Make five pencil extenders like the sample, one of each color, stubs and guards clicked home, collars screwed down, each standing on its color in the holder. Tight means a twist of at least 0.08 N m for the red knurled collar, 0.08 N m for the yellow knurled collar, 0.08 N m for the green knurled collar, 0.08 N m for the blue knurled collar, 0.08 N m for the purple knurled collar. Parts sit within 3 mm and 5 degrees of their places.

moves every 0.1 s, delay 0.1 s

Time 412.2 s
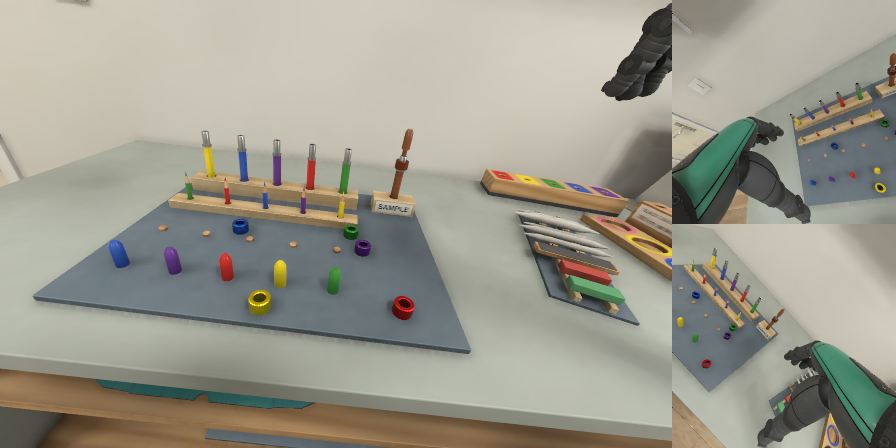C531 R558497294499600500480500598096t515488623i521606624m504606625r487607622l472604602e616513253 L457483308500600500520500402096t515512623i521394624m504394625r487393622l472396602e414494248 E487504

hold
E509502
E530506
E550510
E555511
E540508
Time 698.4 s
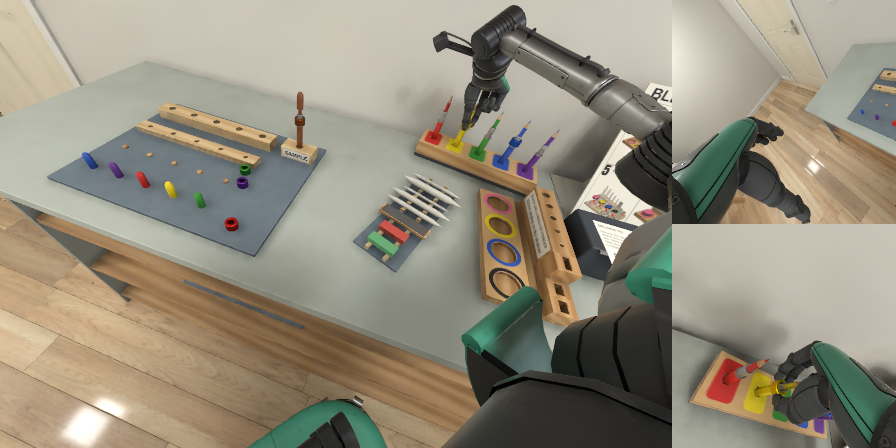C549 R588574403509599492568500574015t514532623i524562626m506561625r491540560l479539554e595531307 L384482274500600500575499434096t515512623i521394624m504394625r487393622l472396602e391494200 E468539

R500499500500518500500t503510497i499492497m500496498l500501498
R500498500500518500500
R499499500499519500500r499501499l500501499
R499499500499519500500t502512496l500501499
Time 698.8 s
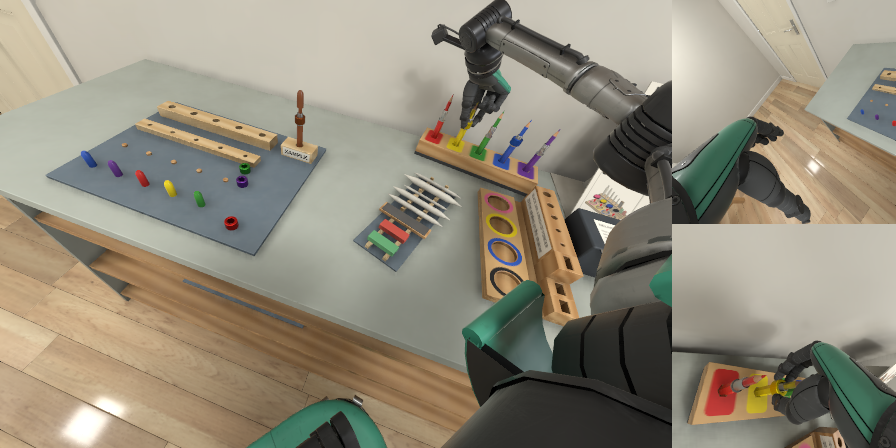C549 R588573403506599490585501552015t515531624i524561625m506561625r491540557l479540552e588529312 L384481273500600500575500434096t515512623i521394624m504394625r487393622l472396602e391493201 E468539

R500498500500519499500t503514496i498491497m499494498r499501499
R500498500500518499500t503516495i498490497m499493497r500501499l500501499
R500498500500514500500i498489497r500502499
R500499499500507500500t503516495
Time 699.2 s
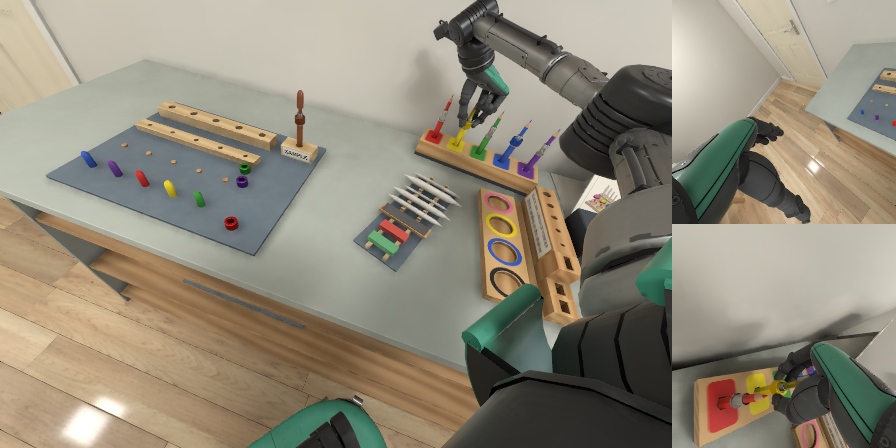C549 R588573403503599488596501528014t514532623i524562625m506561625r490542556l478542551e580528317 L384481273500600500575500434096t515512623i521394624m504394625r487393622l472396602e391493201 E468539

R500499499
Rt504513496i498491497m500495498
Rt503511497i498492497m500496498
Rt502505499i499496499m500498499
R500499500500499500500t499500500i501500500m500499500
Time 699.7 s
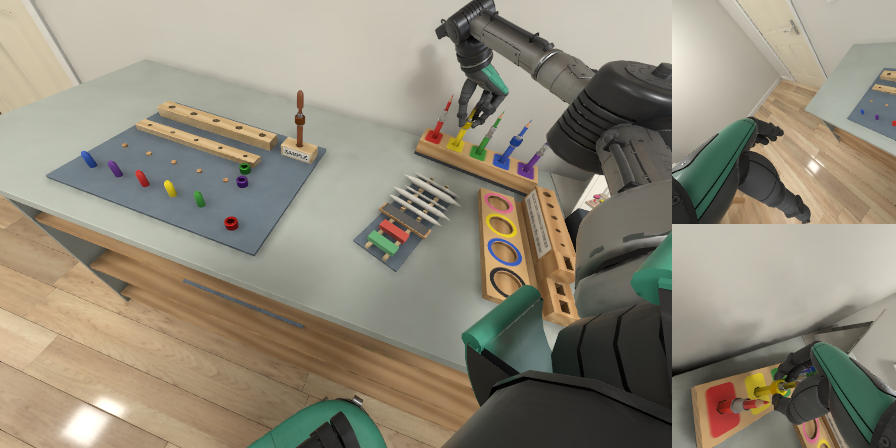C549 R588573403502599488597501525015t514531624i524562626m506561625r490543556l478542551e580529318 L384481273500600500575499434096t515512623i521394624m504394625r487393622l472396602e391493201 E468539

R499499500500487500500t500499500i500501500m500501500
R499499499500467500500t500499500i500502500m500502500
R500500498500452501500t500498500i499502500m500502500
R500500498500446501500m500502500
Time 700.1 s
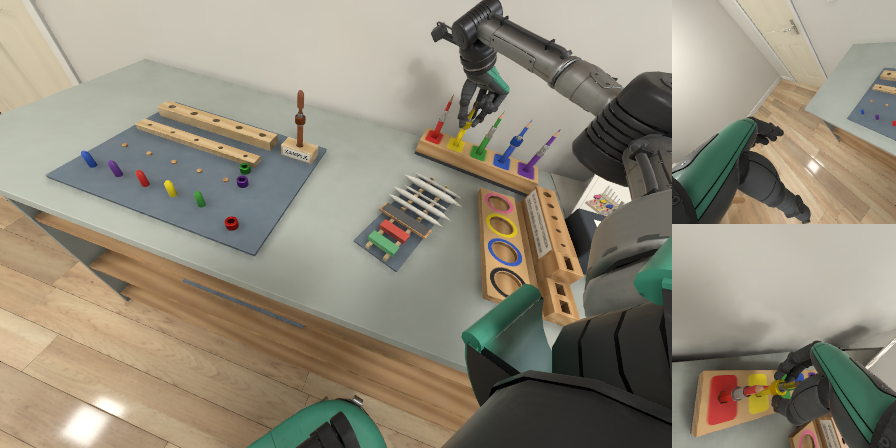C549 R588573403507599490579501561019t514530624i524564626m506563625r490543556l478542551e592530310 L384481273501600500575499434096t515512623i521394624m504394625r487393622l472396602e391493201 E468539

R500500498500444501500i500501500
R500500498500444501500t501500500i500502500m500502500r500499502l500499501
R500501497501445501500l501497503
R501500498501447501500t501500500r500498506l500499504
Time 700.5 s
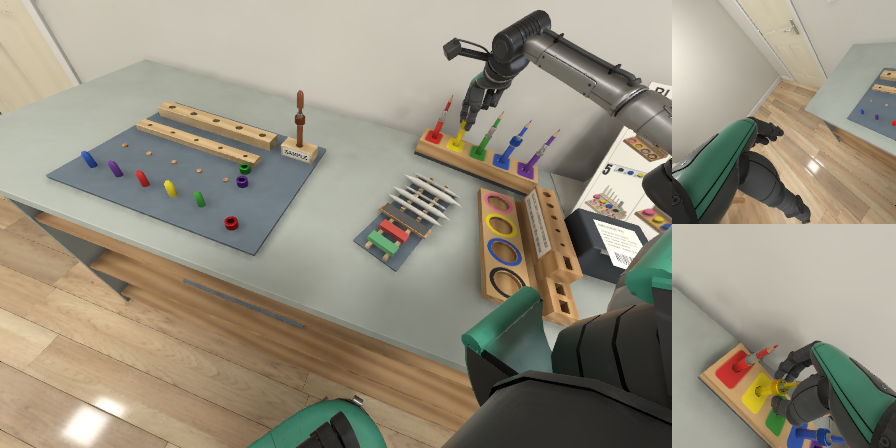C549 R588573402513599498511500599022t514529624i524566626m506565625r490542557l478541552e605532297 L384481273501600500575499434096t515512623i521394624m504394625r487393622l472396602e391493201 E468539

R502499498501449501500r500499504l500499503
R502500499500450501500l500500502
R502500499500451502500r500500502l500500502
R502499500500453502500r500500502
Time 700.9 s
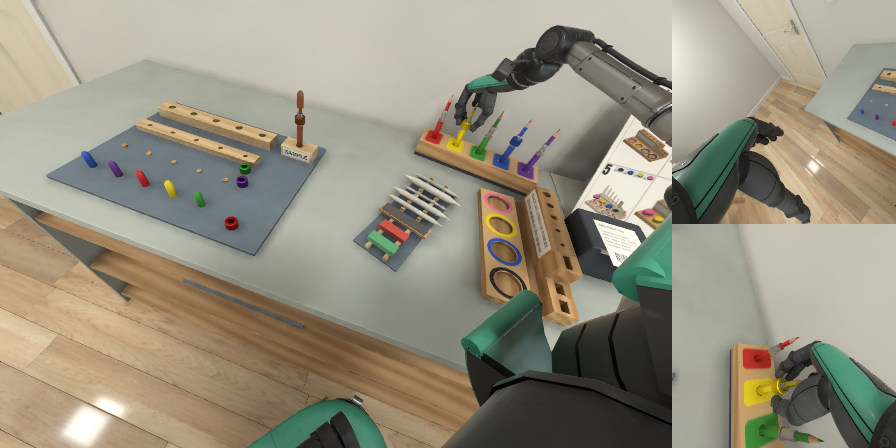C549 R588573402510599508442500582022t515529624i524566626m506565625r490541562l478540555e605532297 L384481273500600500575500434096t515512623i521394624m504394625r487393622l472396602e391494201 E468539

R502499500500455501500t500499500r500500502e476493529
R501499500501463501500m501501500r500500502l501500502
R501496501501480501500r500500502
R500500499500493500500
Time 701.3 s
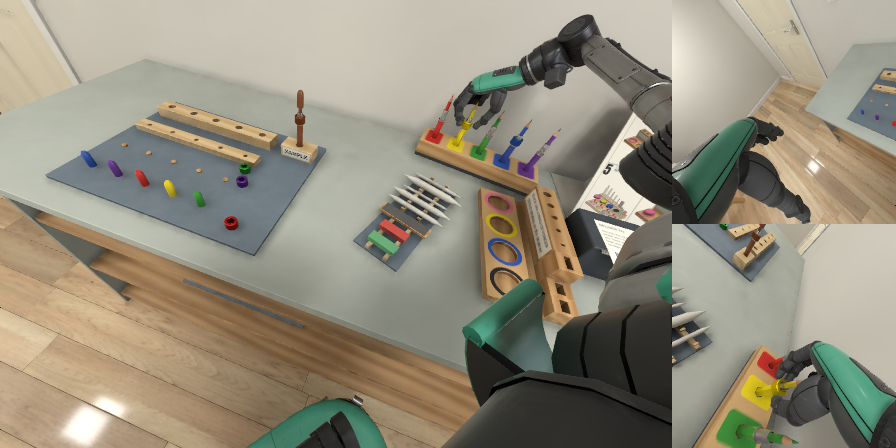C549 R589573402504599513410498544024t515528624i524566626m506566625r490541564l478540557e596530307 L384481273500600500575499434096t515512623i521394624m504394625r487393622l472396602e391493200 E468539

Rr500500502l500500501
Rr500499501
R501500500500501500500t500503500i500494499m500496500l500499502
R500500501500502500500i500493499
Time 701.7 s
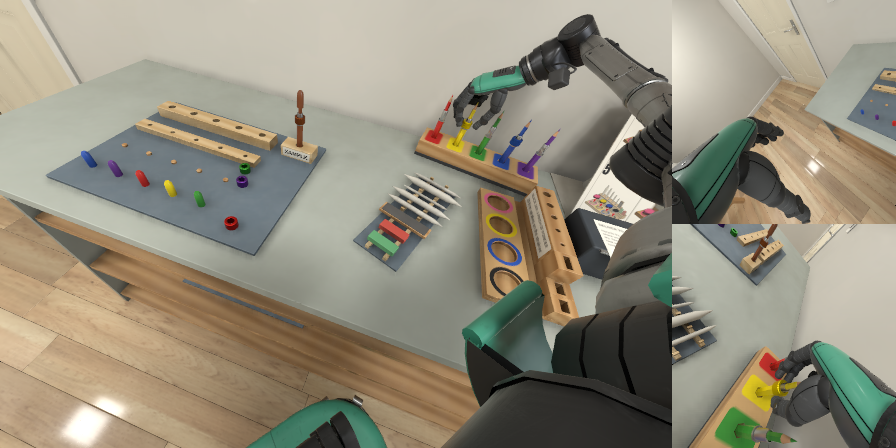C549 R589573402504599513410498543023t515528624i524565626m507566625r490540566l478540559e595530307 L384481273500600500575500434096t515512623i521394624m504394625r487393622l472396602e391493201 E468539

R500500501500509500500m500495500
R500500500500525500500t500498500i499500500m500495500
R499500500500538500500t501501500i499500500m500499500
R499500500500544500500t501505499i499498500m499498499r500500499l501500499
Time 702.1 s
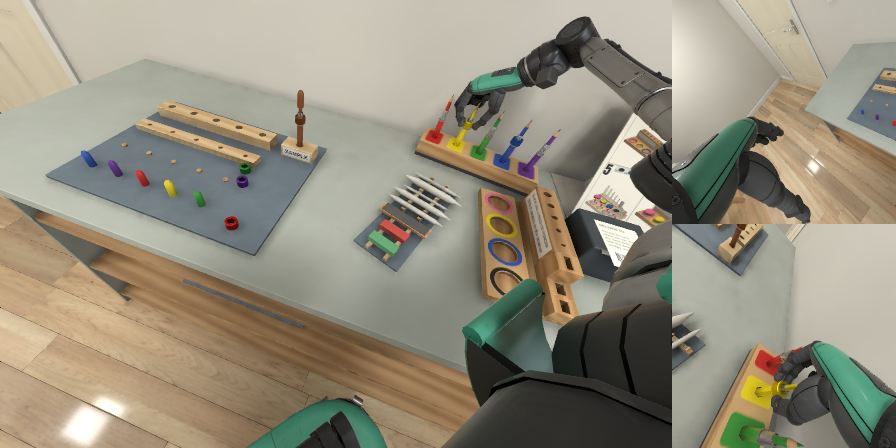C549 R589573402508599510428499569019t515528624i524561625m507562626r490540566l478539560e603531300 L384481273501600500575499434096t515512623i521394624m504394625r487393622l472396602e391493201 E468539

R499500500501547500500t501510498i499495499m499496498r500500497l501500497
R498499501501548500500t501511497i499494498m499495497
R498499501501549500500i499493498m500494498r500500497l501500497
R499499502501550500500t503510498m500493497r500500497l501500497
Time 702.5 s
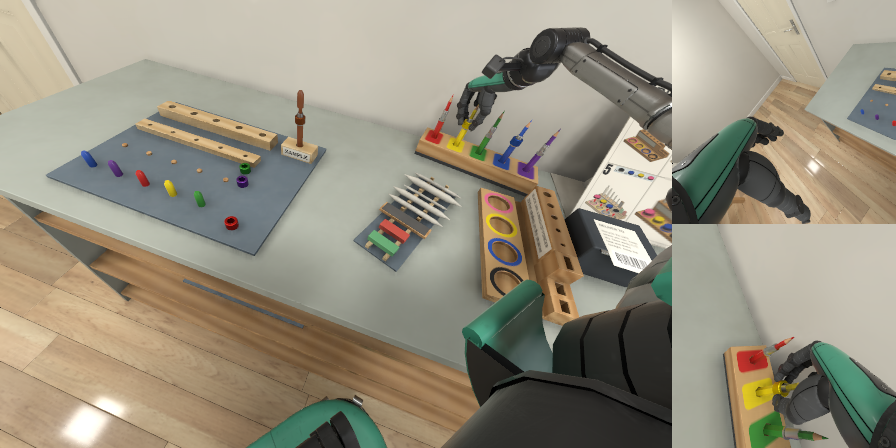C549 R588573402512599502488499599015t514532623i524559625m506563625r490540563l479539557e607532295 L384481273500600500575499434096t515512623i521394624m504394625r487393622l472396602e391493201 E468539

R501498502501554500500
R502499502500558500500t502508498i499497499m500492497r500500497l500500498
R502499501500560499500r500500497l500500498e466490536
R501498501500560499500
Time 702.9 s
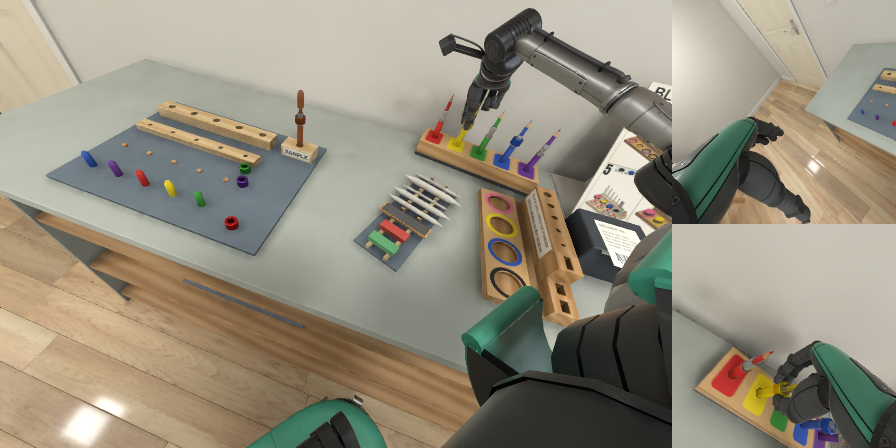C549 R588574403508599493563500577014t513531624i523557624m507564626r490540559l479539554e597530305 L384481273500600500575500434096t515512623i521394624m504394625r487393622l472396602e391493201 E468539

R501497500501543499500t504510498i500499500m499491497r500501498l500501498
R501499498500520499500i500498500m499491497
hold
Ri499497499r499501499l500501499
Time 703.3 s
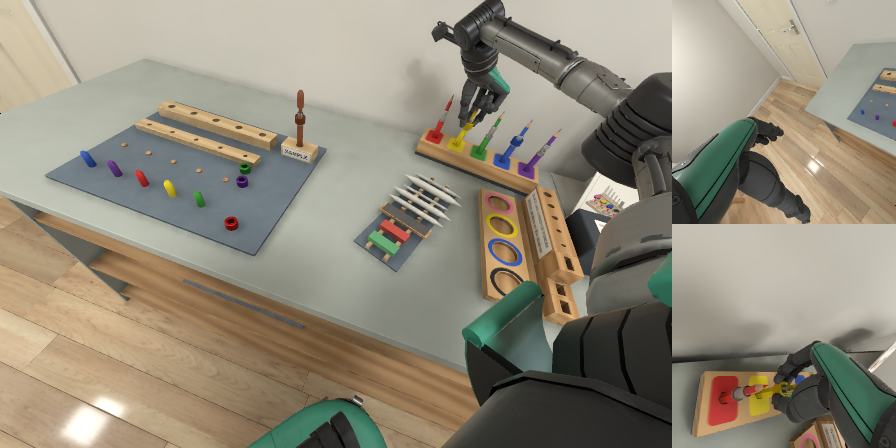C549 R588573403506599491588499547014t515532624i524558625m507563626r490540558l479540552e588529313 L384481273500600500575499434096t515512623i521394624m504394625r487393622l472396602e391493200 E468539

R500499499500500500500
hold
Rt501510497r500502499l500501499
hold
hold
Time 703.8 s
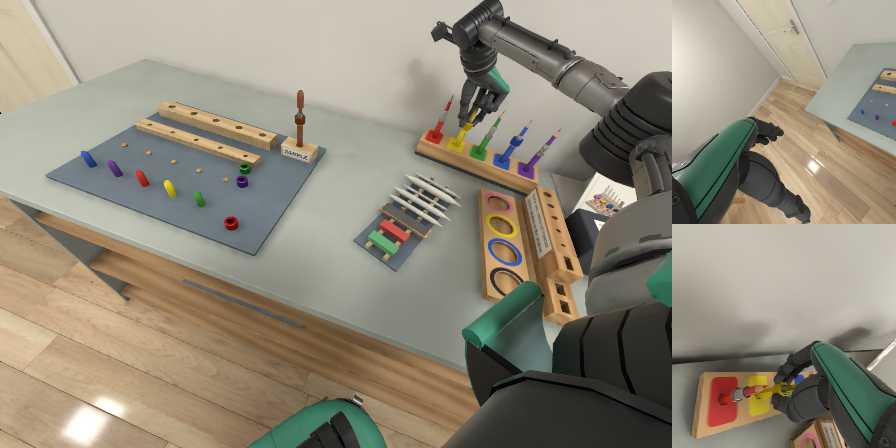C549 R588573403506599491589499546014t515532624i523557625m507563626r490542556l478542551e588529313 L384481273500600500575499434096t515512623i521394624m504394625r487393622l472396602e391493200 E468539

R500500498500498500500t501505498i500499499m500495498
R500500498499493500500t500499500i500499500m500499500r500499501l500499501
R500500498499476501500i500501500m500501500
R500500498499459501500t500498500i500502500m500502500
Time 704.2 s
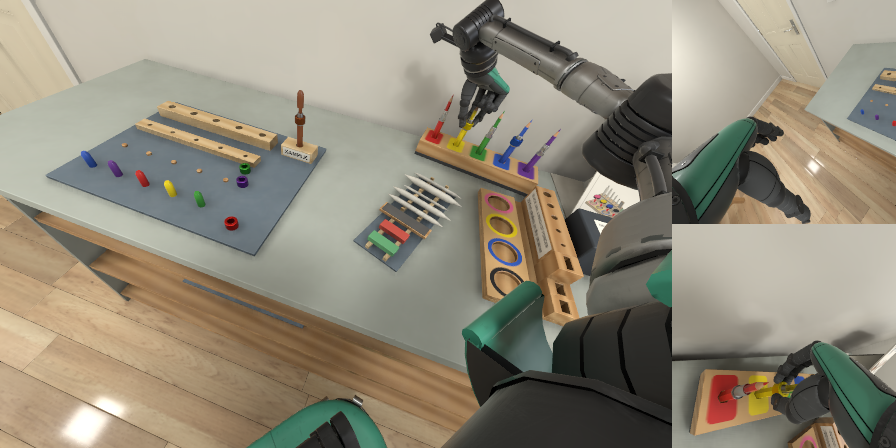C549 R588573403508599491581499559016t516530624i524558625m507563626r490542557l478541551e592529310 L384481273501600500575499434096t515512623i521394624m504394625r487393622l472396602e391493200 E468539

R500501497499449501500t500498500i500503500m500503500
R500501497499447501500t499498500i500503500m500504500
R500500498500447501500t499496500i500507500r500499502l501499502
R500500498501450501500i499507500r500500504l501499504
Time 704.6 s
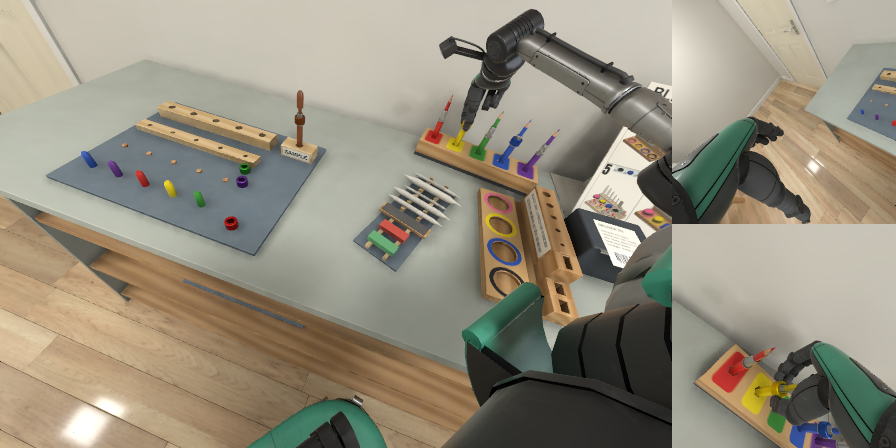C549 R588573403512599497522500598023t515527624i524563625m507567626r490541557l478541552e604532299 L384481273500600500575499434096t515512623i521394624m504394625r487393622l472396602e391493201 E468539

R499498499501467501500t500499500i500506500m500500499r500499503l501499503
Ri500502500l501498503
R499498500i500499500r500499505l500499504
R500499500501499500500
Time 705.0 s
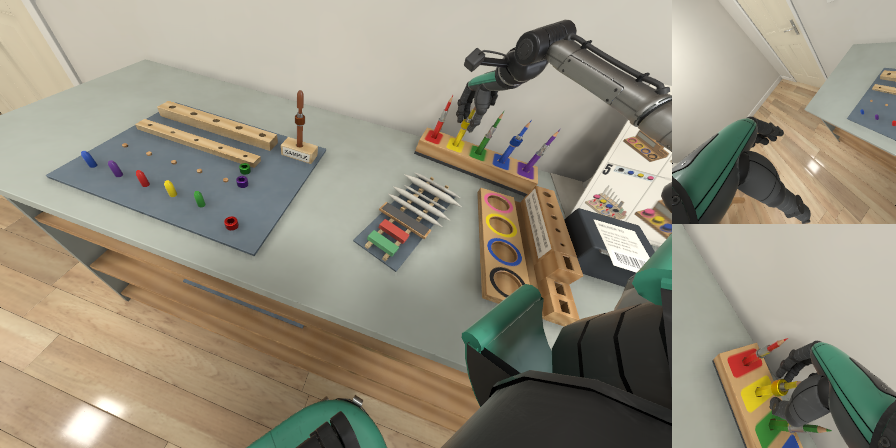C549 R588573402512599502493499600027t515526624i524568625m507567625r490540562l479538556e606532296 L384481273500600500575499434096t515512623i521394624m504394625r487393622l472396602e391493201 E468539

Rl500501503
Rt500503500i500498500m500498500r500500502
R500500499500501500500t500505500i500496500m500495500
R499500499500503500500i500496500
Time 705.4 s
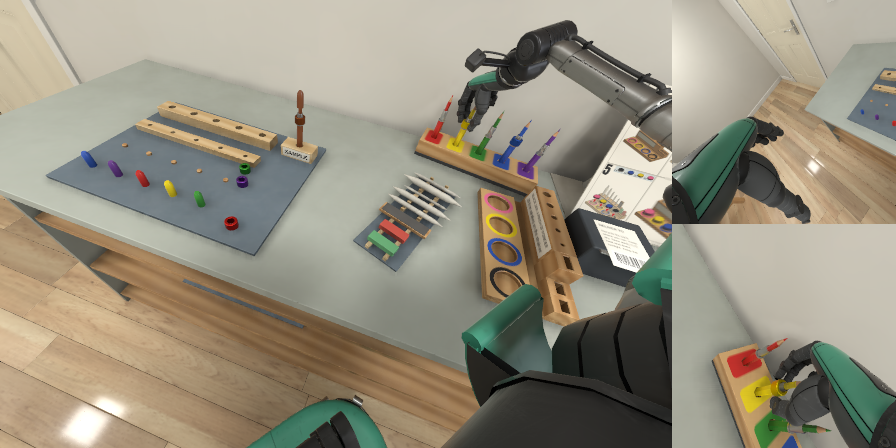C549 R588573403513599502493499600022t515529624i523566625m507565625r490540566l479539559e606532295 L384481273500600500575500434096t515512623i521394624m504394625r487393622l472396602e391493201 E468539

R499500500500509500500t500504500i500496500m500495500
R500499501500515500500t500499500i500496500m499500500
R500499501500519500500i500495500
R500499500500519500500t500504499i500499500m500498499
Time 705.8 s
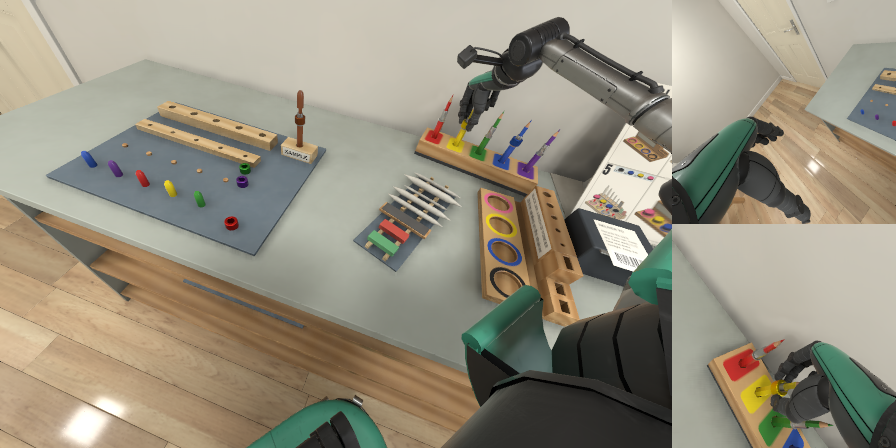C549 R588573403512599499512499599019t515529625i524562626m506563625r490540566l479539559e605532297 L384481273500600500575500434096t515512623i521394624m504394625r487393622l472396602e391493201 E468539

R500500500500519500500t501511497i499497498m500494498r500501498l500500499
R500500500500519500500t501513497i499497498r500500497l501500497
R500499501500519500500t501512497i499495498m500493498
R500499500500519500500t502512497m500492497r500500497
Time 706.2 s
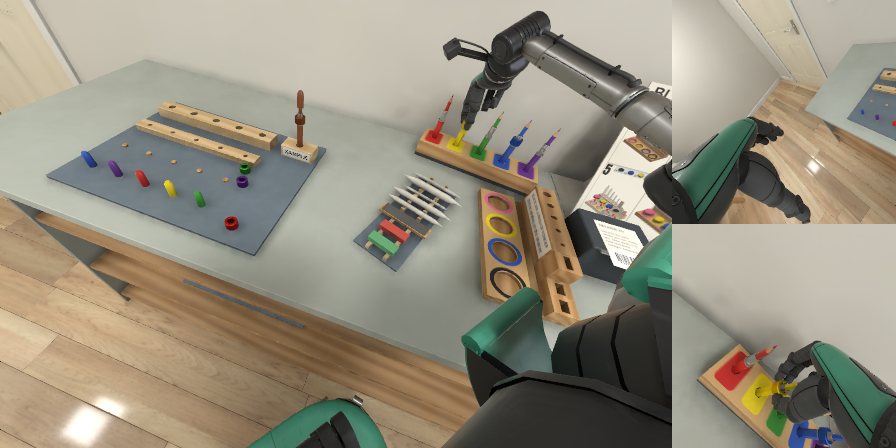C549 R588573403511599496539499592015t514532624i523561625m506563625r490540563l479539557e602532301 L384481273500600500575500434096t515512623i521394624m504394625r487393622l472396602e391493201 E468539

R500499500500519500500i499494499m500491497r500500497l501500498
R500499500500519500500t503512496i499494498l500500498e489495513
R500499500500518499500t504514496i499493498m499490496r500500497l500500498
R501498500500518499500t505516495m499489496l500500498
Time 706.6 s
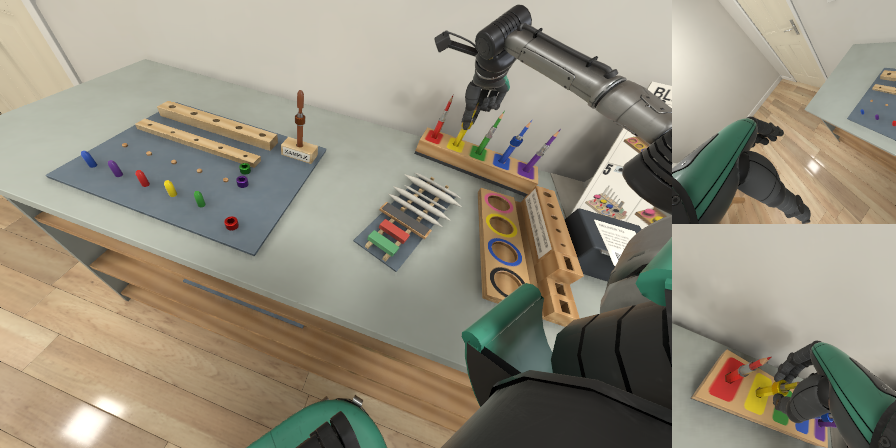C549 R588573403509599493562500578014t512533624i524560625m507563626r490540560l479539555e597530305 L384481273500600500575499434096t515512623i521394624m504394625r487393622l472396602e391493201 E468539

R501499499499514500500t506517494i498493498m499488495r500501497l500501498
R500499499499509500500t507518494m499489495l500501498
R500498499500507500500l500501498
R501498499500507500500t508517494i498493497r499501498
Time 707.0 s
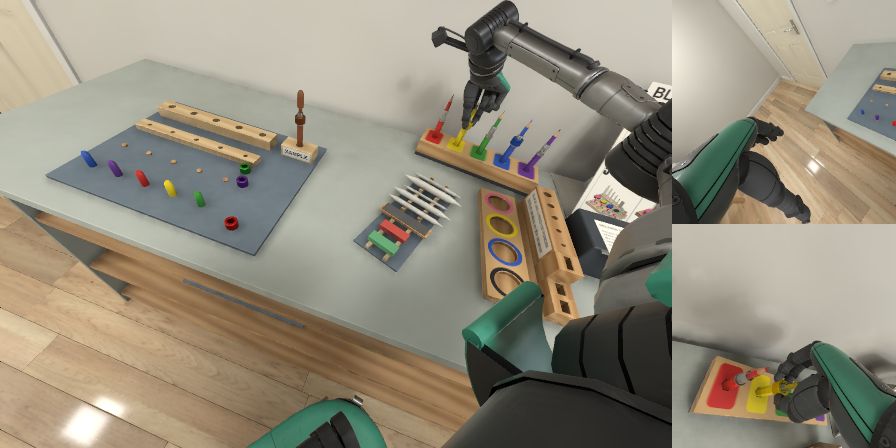C549 R588573403508599491574500567013t512533624i524560625m506562625r491541558l479540552e594530308 L384481273500600500575499434096t515512623i521394624m504394625r487393622l472396602e391493200 E468539

R501499499500507500500
R500499499500506500500
R500498499500506500500r500502499l500501499
R501498499500507500500
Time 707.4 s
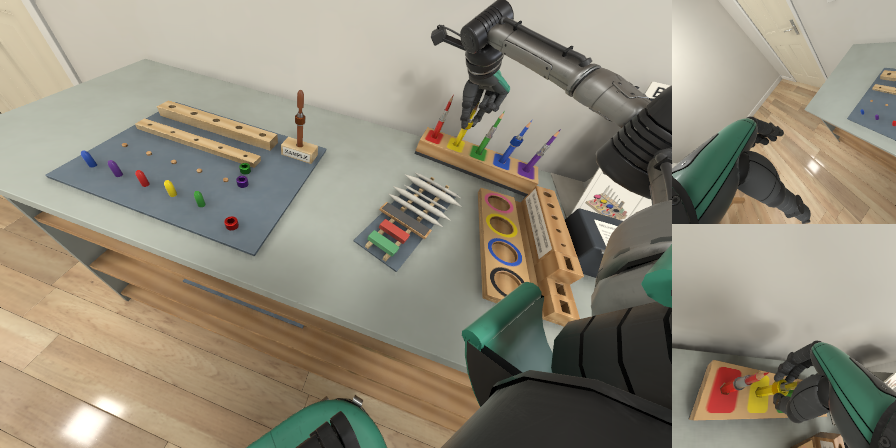C549 R588573403507599491579500561013t513533624i524560624m505562625r490542556l478541551e592529310 L384481273500600500575499434096t515512623i521394624m504394625r487393622l472396602e391493200 E468539

R501498499500507500500
R500499499500499500500
R500499499500496500500t509517494
R500499499
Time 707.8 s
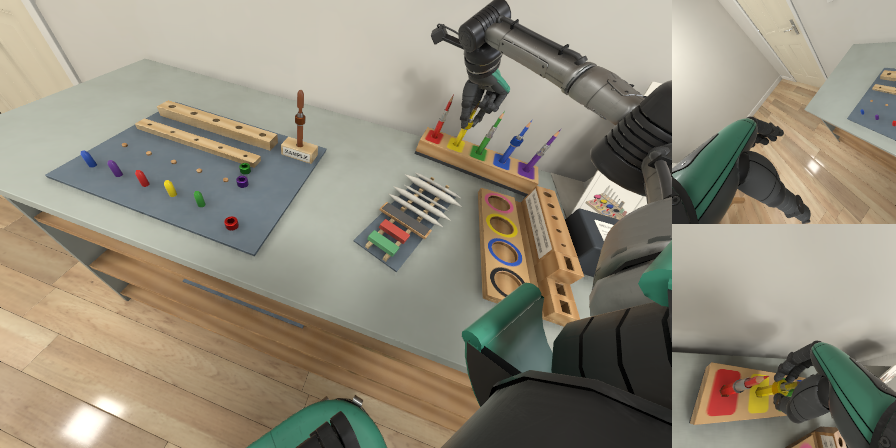C549 R588573403506599491580500560013t513533624i524560624m505562625r490543556l478542551e592530310 L384481273500600500575499434096t515512623i521394624m504394625r487393622l472396602e391493201 E468539

hold
hold
R500499499500485500500
R500499498500470500500
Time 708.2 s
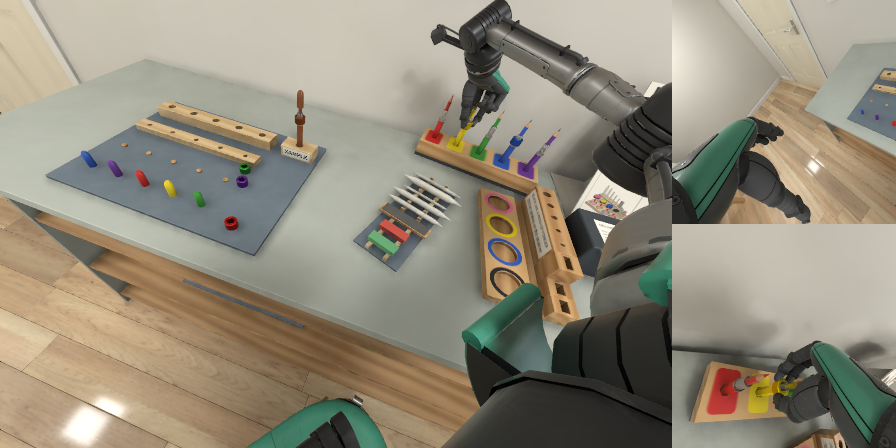C549 R588573403507599491575500566013t514533624i524560624m505562625r490543556l478542551e594530309 L384481273501600500575499434096t515512623i521394624m504394625r487393622l472396602e391493200 E468539

R500499498500463500500
R499500499500465500500
R499500500501477500500t502516495i498490497m501492496
hold
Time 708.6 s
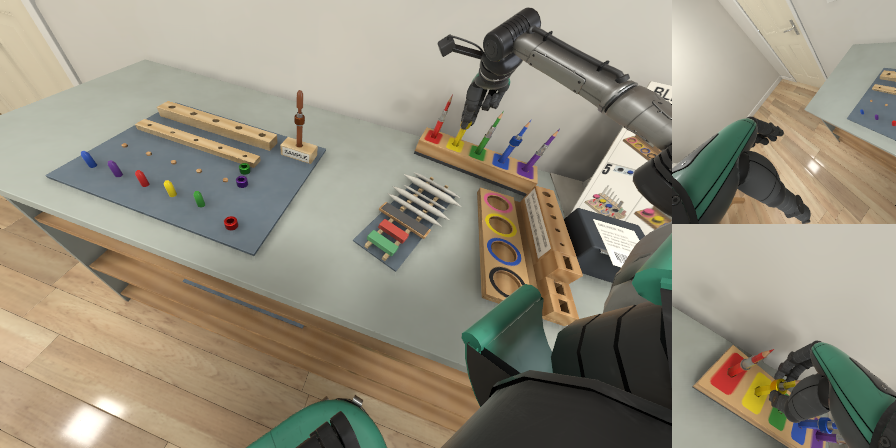C549 R588573403511599496538499592013t520534624i524562625m505560624r490543556l478542551e602532301 L384481273500600500575500434096t515512623i521394624m504394625r487393622l472396602e391494201 E468539

hold
Rt499516495i498489497
hold
Rt499512496i498492497m500494497
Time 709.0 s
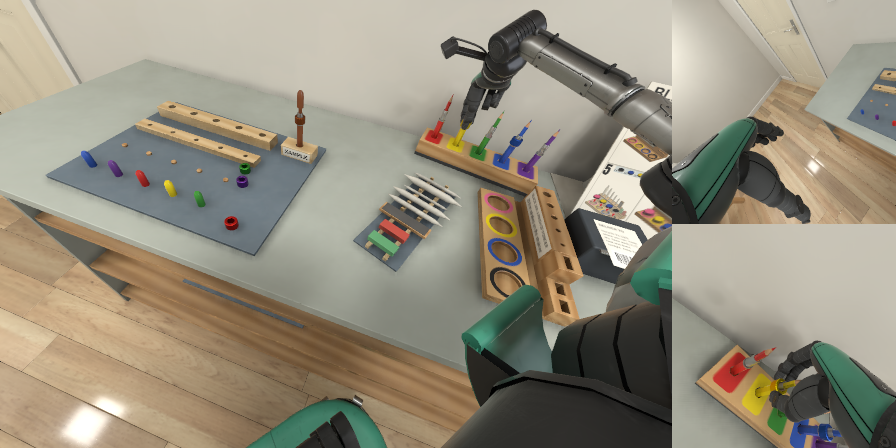C549 R588573403511599497537499593013t519533624i524562625m506560625r490543556l478542551e602532301 L384481273500600500575499434096t515512623i521394624m504394625r487393622l472396602e391493201 E468539

R499499500t500504499i499498499m500498499
Rt501500500i500501500m500501500
R500498500t501499500i500502500m500501500
R500496499t501498500i500502500m500502500
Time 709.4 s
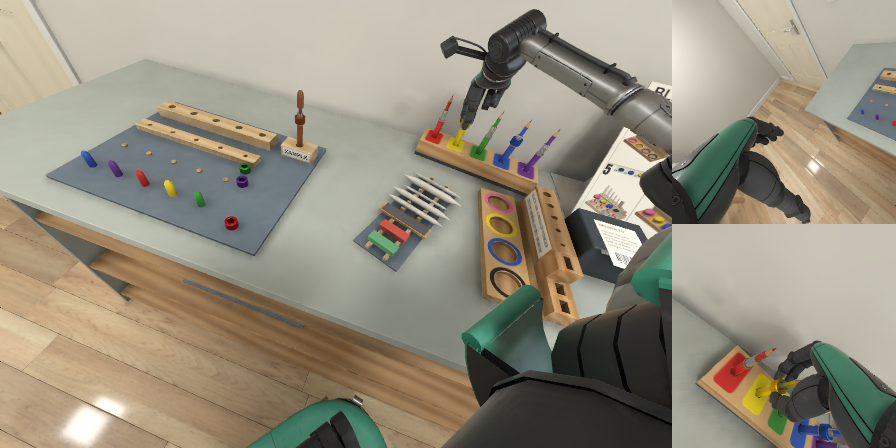C549 R588573403511599496537499593016t519532624i525564625m506562625r490543556l478542551e602532301 L384481273500600500575499434096t515512623i521394624m504394625r487393622l472396602e391493201 E468539

R500492499t501498500i500502500m500502500
R500485500t500494500i500505500m500506500r500499501l500499501
R500469500t498494500i500506500m500507500r500499502
R497456499499499500500t497495500i499504500r500498506l501498505
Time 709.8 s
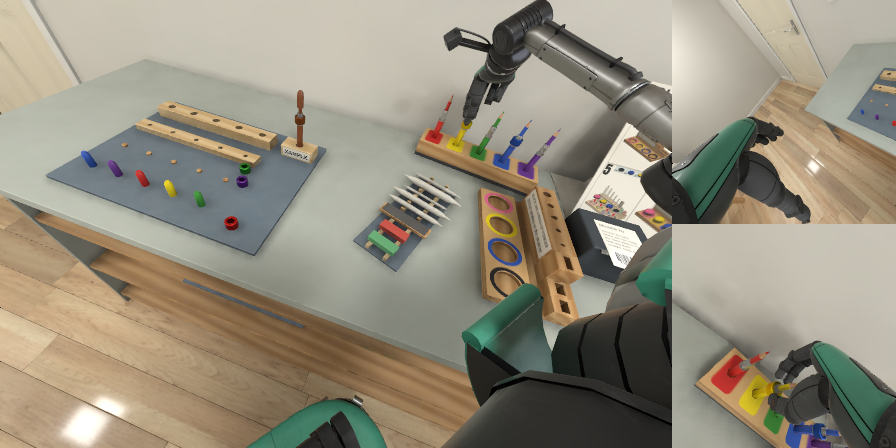C549 R588566403511599497537499593027t519527624i525568625m506567625r490542557l478541551e602531301 L384481273500600500575499434096t515512623i521394624m504394625r487393622l472396602e391493201 E468539

R482459495499494500500t497497500r500499504l501499504
R465471491500488500500r500497505l501498504
R454482488500484500500t498499500r500498503l500499505
R450488486500483500500r500499503
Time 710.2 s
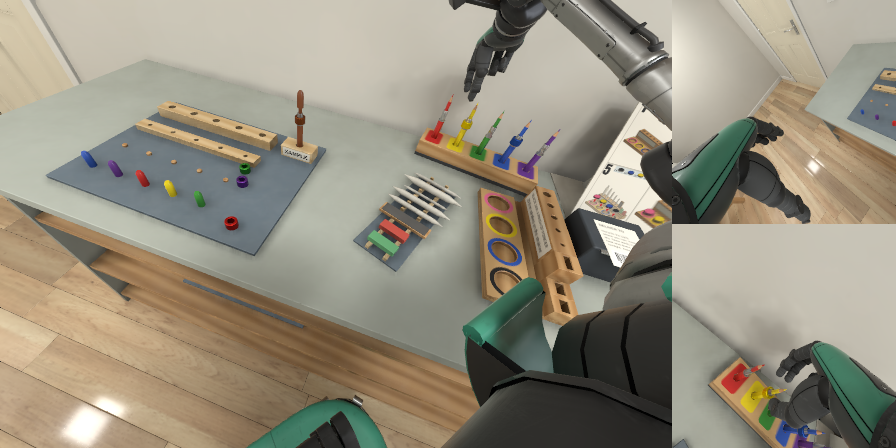C549 R576553399512599498523499597031t516524624i524570625m506570625r490539563l479539557e601529302 L384481273500600500575499434096t515512623i521394624m504394625r487393622l472396602e391493201 E468539

R448492485500482500500r500500502
R448493485499482500500
R448494486499483500500r500501502e494495507
R447495486500483500500e492494508
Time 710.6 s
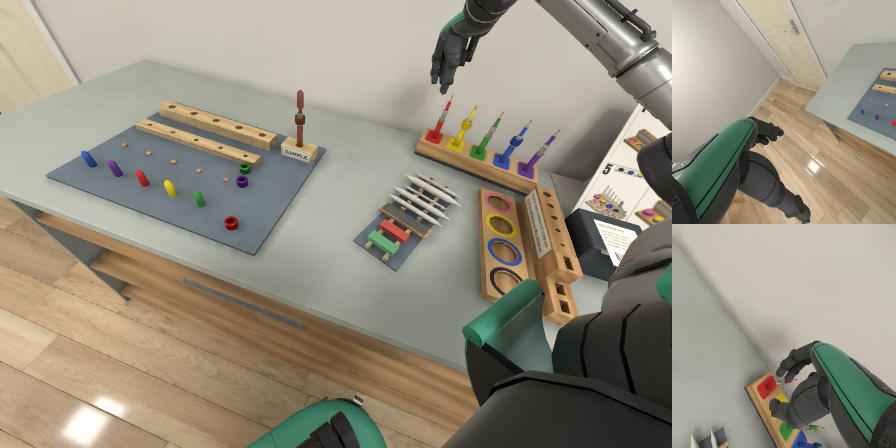C549 R553550393513599501498499600032t515524624i524570625m506570625r490539565l478539560e599528304 L384481273500600500575499434096t515512623i521394624m504394625r487393622l472396602e391494201 E468539

R448496485500483501500e492494508
R448499485499482501500e490495510
R448499486499482501500
R447500486500483500500
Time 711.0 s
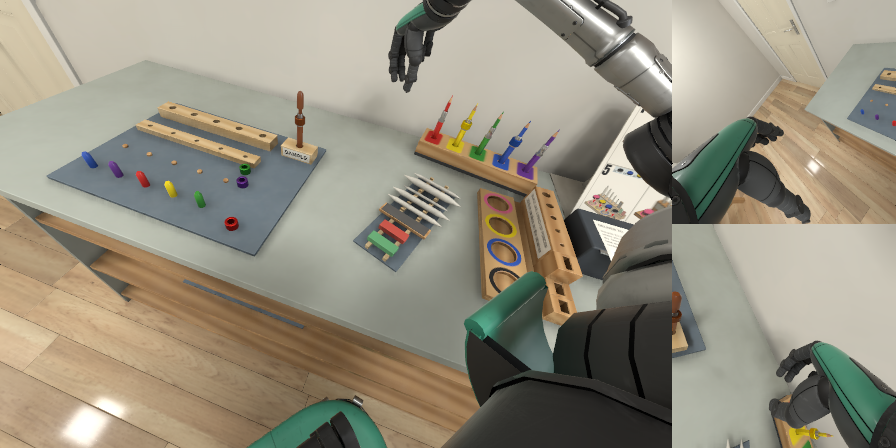C549 R531549387512599504472499596032t515524624i524570625m506570625r490540566l478539560e594526308 L384481273500600500575499434096t515512623i521394624m504394625r487393622l472396602e391494201 E468539

R448501485500483500500
R448503485500482500500
R448505485500483501500e482495512
R449507485500483501500
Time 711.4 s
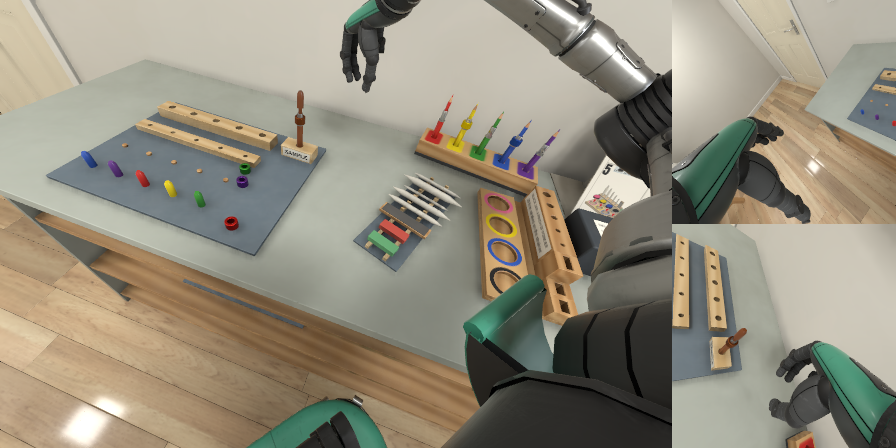C549 R509550381511599507449500586032t515524624i524570625m506570625r490540566l478539560e587524313 L384481273500600500575500434096t515512623i521394624m504394625r487393622l472396602e391493201 E468539

R449509486500483500500
R449512486500482500500
R450515486500482501500
R452518486500483501500e477502510
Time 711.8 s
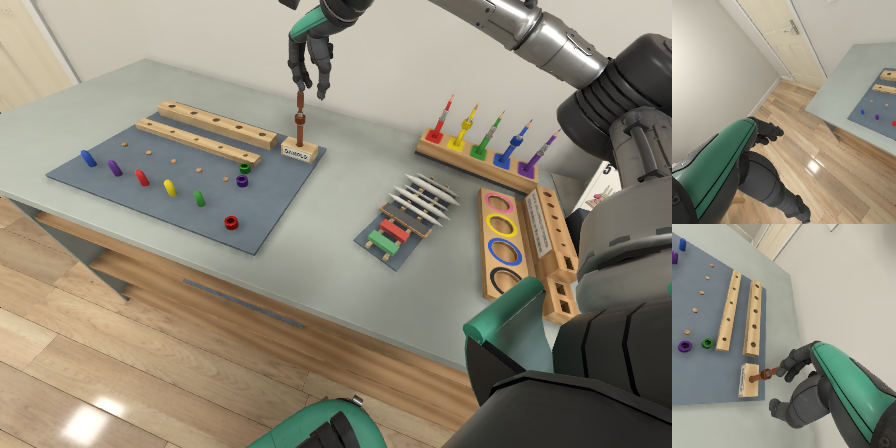C549 R487555375509599509429500570032t515524624i524570625m506570625r490540566l478539560e577524319 L384481273500600500575500434096t515512623i521394624m504394625r487393622l472396602e391493201 E468539

R454522487500483500500e474502510
R456527487500483500500e475506509
R460534488500483501500e477511508
R466540490500482501500
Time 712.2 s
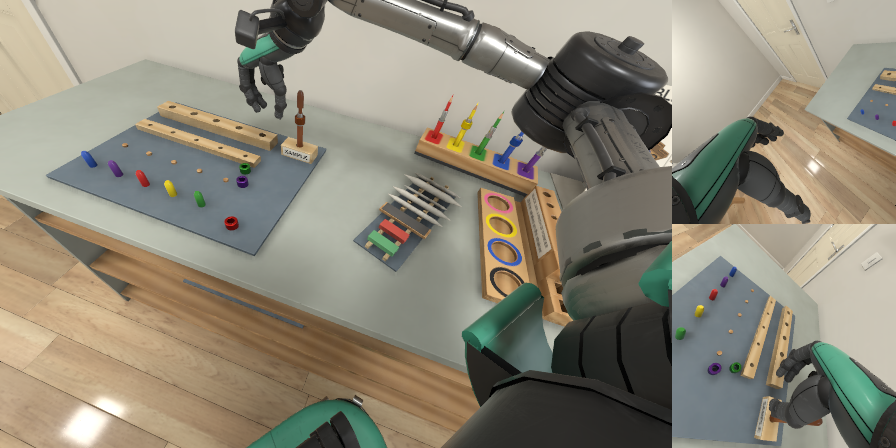C549 R468566370507599511414500550032t515524624i524570625m506570625r490540566l478539560e566526323 L384481273500600500575499434096t515512623i521394624m504394625r487393622l472396602e391493201 E468539

R474544493500482500500
R481547494500483500500
R489542496500483501500
R496533498500484501500
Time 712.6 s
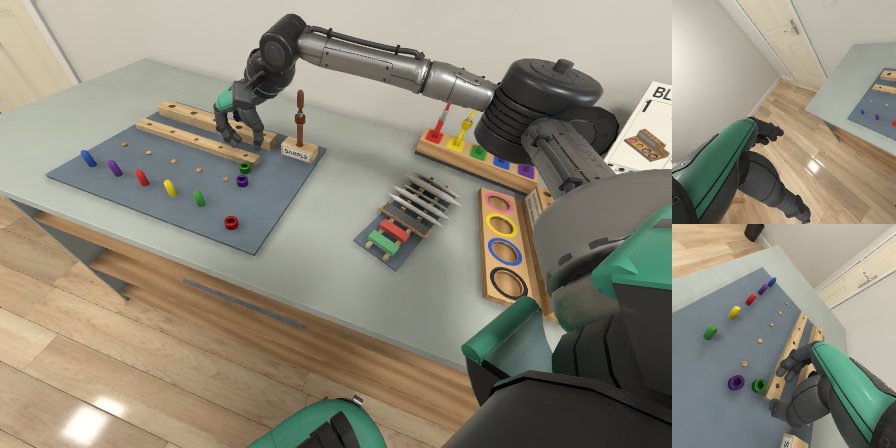C549 R459585367504599512404500527032t515524624i524570625m506570625r490540566l478539560e559534324 L384481273500600500575500434096t515512623i521394624m504394625r487393622l472396602e391493201 E468539

R500517500500490501500
R501506500
hold
R500499500
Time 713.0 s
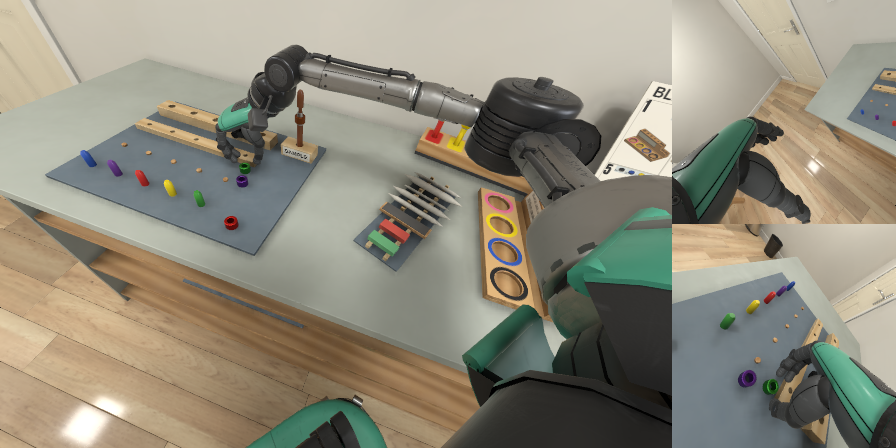C549 R459589367502599513402500518032t515524624i524570625m506570625r490540566l478539560e559537324 L384481273500600500575500434096t515512623i521394624m504394625r487393622l472396602e391493201 E468539

R500500500
R498507499
R497515499500499501500e497503500
R497515499
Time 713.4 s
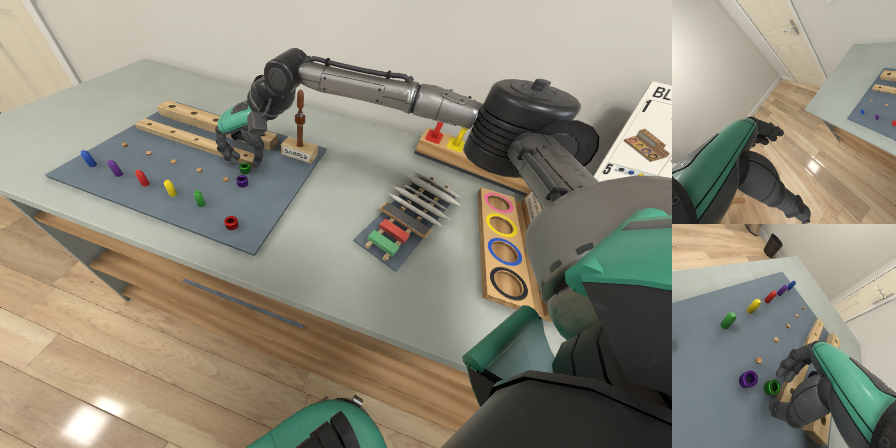C549 R458593367501599513402499517032t515524624i524570625m506570625r490540566l478539560e558538325 L384481273500600500575499434096t515512623i521394624m504394625r487393622l472396602e391493201 E468539

R499509500
R500504499
hold
hold
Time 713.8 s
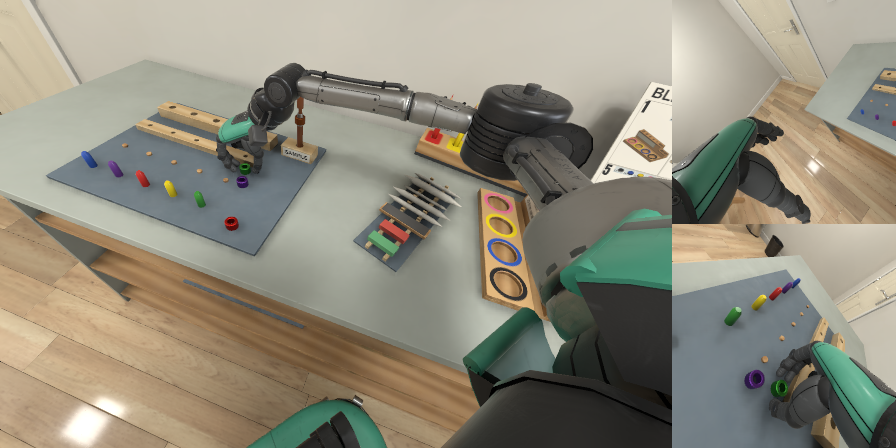C549 R458595367501599513401499517032t515524624i524570625m506570625r490540566l478539560e558539325 L384481273500600500575499434096t515512623i521394624m504394625r487393622l472396602e391494201 E468539

hold
R500499501t500505500i500495500m500495500
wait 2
R500500500t500504500i500495500m500495500
Rt500504500i500495500m500495500
